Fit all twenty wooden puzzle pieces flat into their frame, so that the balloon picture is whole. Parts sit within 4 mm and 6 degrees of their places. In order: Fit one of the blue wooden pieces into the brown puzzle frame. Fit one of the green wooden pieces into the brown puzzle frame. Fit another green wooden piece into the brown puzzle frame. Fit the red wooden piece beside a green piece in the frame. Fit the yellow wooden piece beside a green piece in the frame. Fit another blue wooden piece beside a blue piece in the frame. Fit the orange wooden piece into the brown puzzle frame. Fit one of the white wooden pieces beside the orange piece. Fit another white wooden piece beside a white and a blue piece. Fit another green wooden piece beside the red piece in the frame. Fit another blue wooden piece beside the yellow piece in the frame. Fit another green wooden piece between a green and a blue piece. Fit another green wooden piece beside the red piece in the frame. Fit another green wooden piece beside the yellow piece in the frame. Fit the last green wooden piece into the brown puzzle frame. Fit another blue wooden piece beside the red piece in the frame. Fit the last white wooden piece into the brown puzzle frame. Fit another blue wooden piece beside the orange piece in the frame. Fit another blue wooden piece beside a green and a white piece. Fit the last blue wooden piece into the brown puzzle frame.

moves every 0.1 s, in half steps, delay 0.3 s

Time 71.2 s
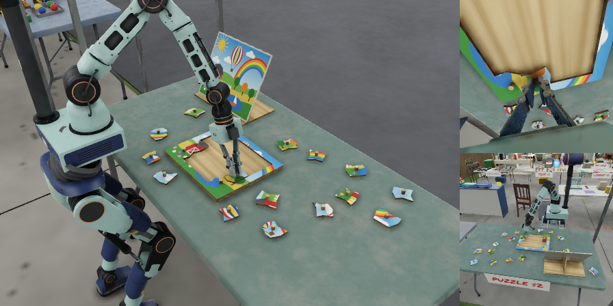C537 R494749550517596478580500560013e437609588

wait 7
R500500500500500500522
hold
hold
hold
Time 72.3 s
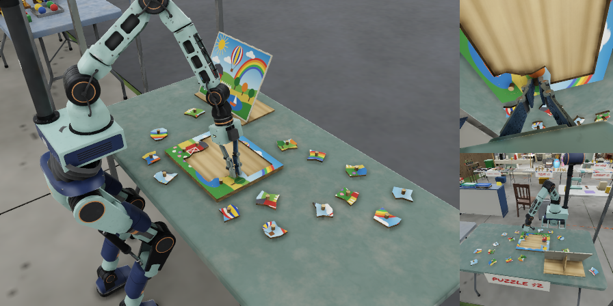C537 R494750549517596478580500560013e437610588

hold
hold
R500494500
R500478500
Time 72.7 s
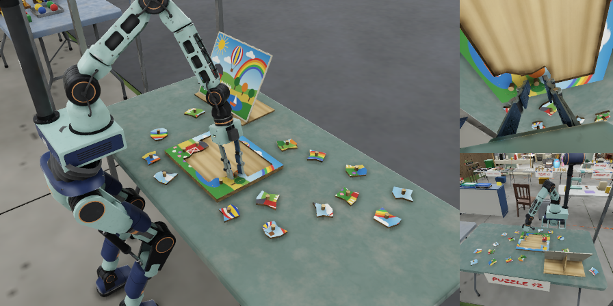C537 R494750549517596478580500560035e437610588

R495464511500498500500
R487454534501492502500
R477456562501486502500
R469470592501480502500
R461488612502478503500
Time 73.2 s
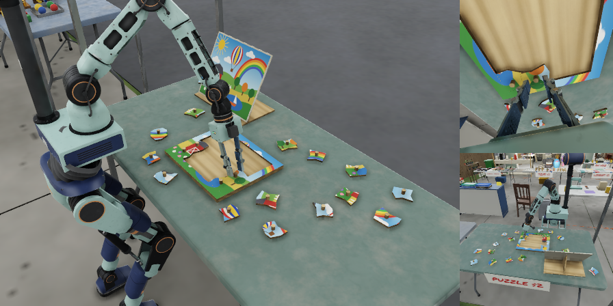C537 R493744551517596479579499562035e432605589

R459496620502476503500
R460498622502474503500
R458500622504474502500
R459498620503474501500
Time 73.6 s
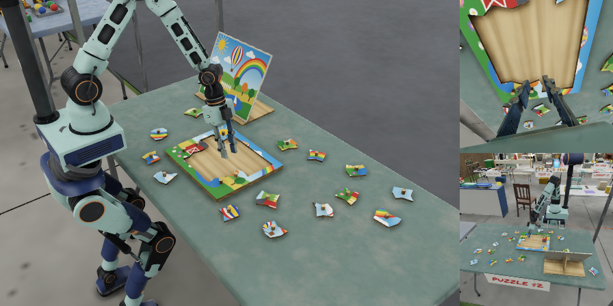C537 R487739572519597483569499573035e421600598

R459496623503474501500
R459496621503474501500
R460496618503472501500
R458494622503472501500
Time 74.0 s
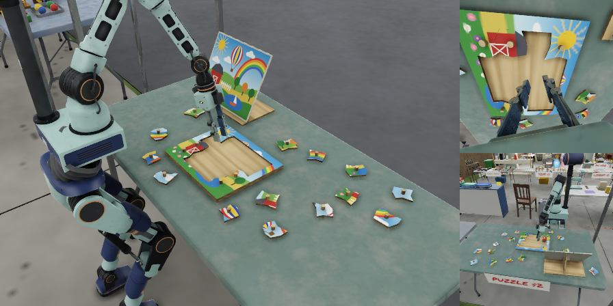C537 R478738599521597488553499585035e410599607

R459494621504472499500
R456494620504472499500
R456492620503472498500
R455492621502472499500
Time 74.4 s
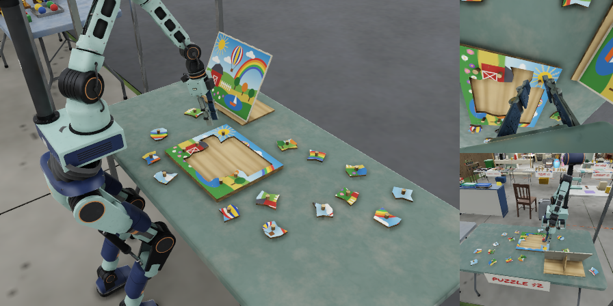C537 R470737625523597494535497594035e401599614

R454494617501472497500
R453494615502472496500
R449494616504470495500
R449494616504470495500
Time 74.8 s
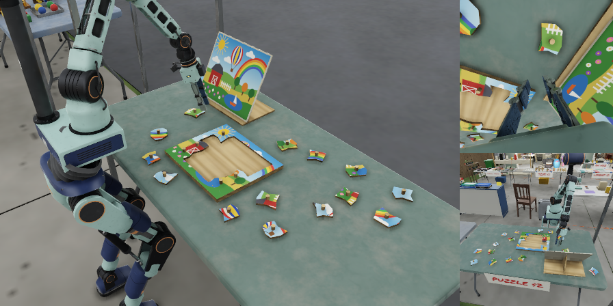C537 R461735651525597500514496599035e393602621

R450494617502470496500
R451496616501470494500
R454500619503468493500
R459502620502466492500
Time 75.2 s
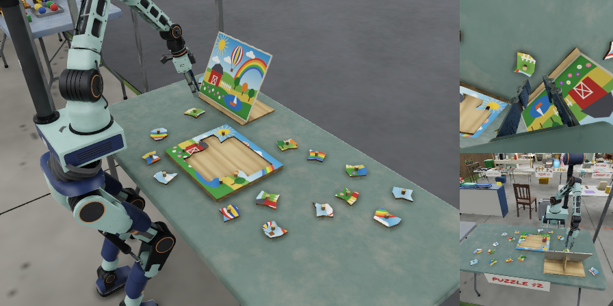C537 R450734677528596507492495600035e386606628

R472504621502466492500
R487508626502466492500
R511512621503468491500
R530516613503470491500
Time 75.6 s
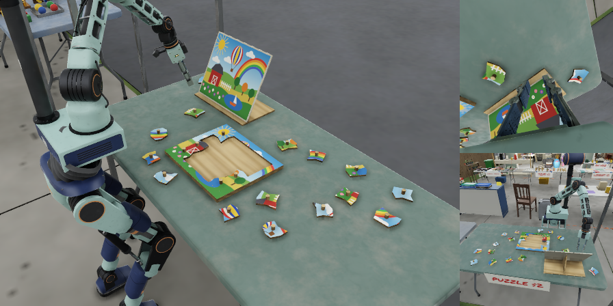C537 R441734703530594514467496594035e382615637

R549516588502478492500
R551512567503484493500
R535508547502488496500
R517504532503492498500
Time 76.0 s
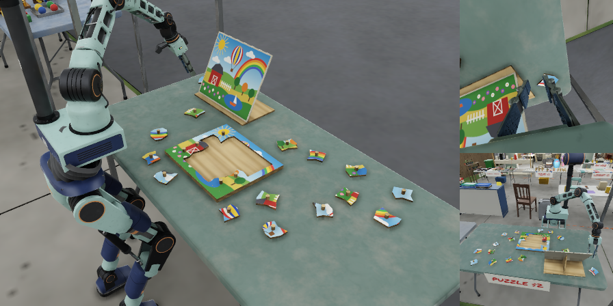C537 R444737728532592521447499585035e389632646

R507502514
R502500503
hold
hold
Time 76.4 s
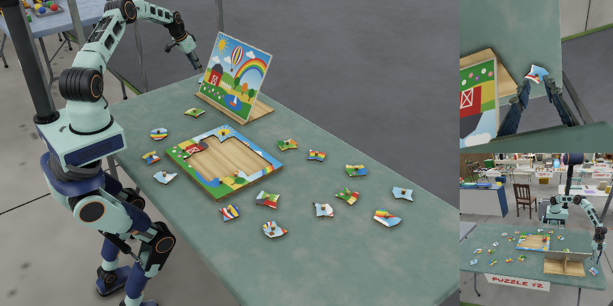C537 R451739737533592523441500581035e393640648

hold
R509516506
R515534511
R520550515
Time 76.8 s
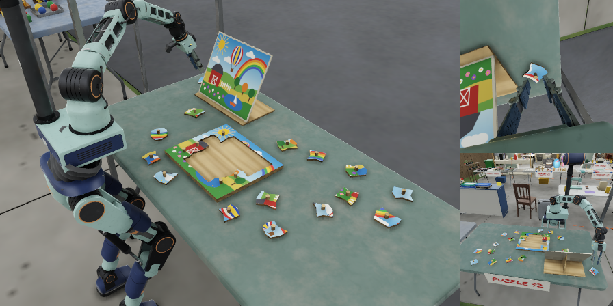C537 R451739738533591524441500581035e393640648

R520550515
R518544512
R511532509
R506516505
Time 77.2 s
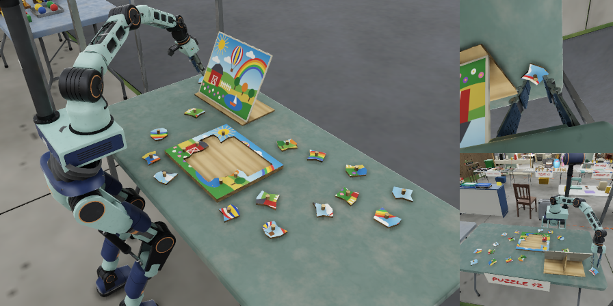C537 R454746740533592524441500581035e397651650

hold
hold
R500500500500500500466
hold
